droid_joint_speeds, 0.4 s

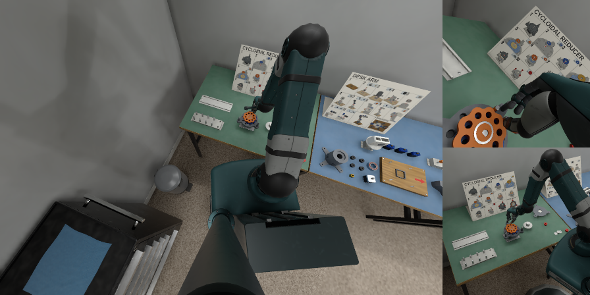R joints 11 49 121 -28 3, 552 -82 132, 3 3 -100, 97 -24 2, 15, tips 15 32 124, 24 62 125, 6 62 125. Torso joints 801. Base. Camera -4 168 927, 36 -2 -93, -7 -100 0

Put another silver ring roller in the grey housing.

[-0.46, -0.10, 0.03, 0.12, -0.05, 0.84, 0.000, 0.000, 0.000, 0.000, 0.000, 0.000, 0.000, 0.000, 0.000, 0.000, 0.000, 0.000, 0.000]
